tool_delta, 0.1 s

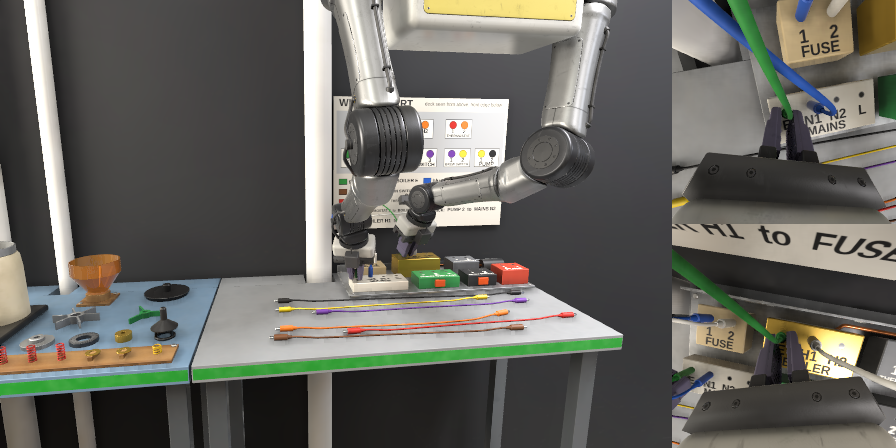R 191 285 1138, -23 87 43, 88 0 48, 11. L 51 312 1020, 9 88 47, 98 0 -20, 11. Base. Camera 368, 0 19 98, 100 0 0

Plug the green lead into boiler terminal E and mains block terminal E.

R499500500500499500515 L499500501500499500510 B500500500
